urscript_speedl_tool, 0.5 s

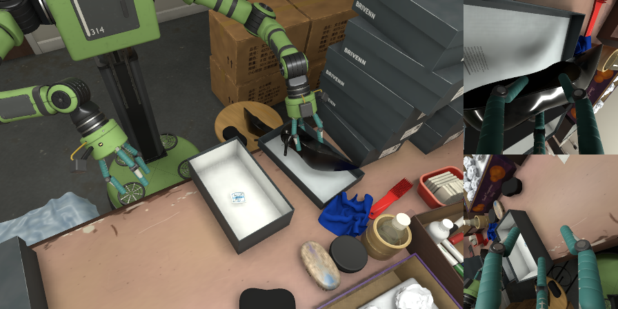R -215 601 380, 50 77 -41, -85 32 -43, 70. L 231 708 584, 26 83 -50, 85 -44 -28, 62. Camera 1594, 0 80 60, 100 0 0

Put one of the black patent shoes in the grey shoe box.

speedl(in_tool([0.000, 0.000, 0.000, 0.00, 0.00, 0.00]), a=5) # right
rq_move(79) # right
speedl(in_tool([-0.012, 0.014, -0.030, 0.00, 0.00, 0.00]), a=5) # left
rq_move(139) # left
